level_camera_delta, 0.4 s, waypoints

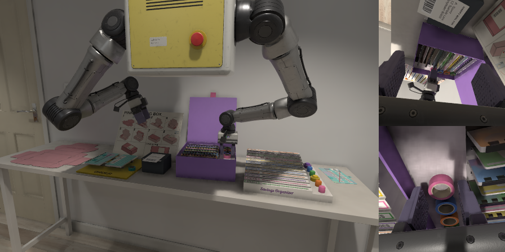R 191 345 1061, 1 100 7, -98 0 19, 43. L -222 180 1065, 39 92 -1, 3 0 100, 94. Base. Camera 1253, 0 20 98, 100 0 0

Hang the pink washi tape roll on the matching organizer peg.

R501515500500500500500 B500500500
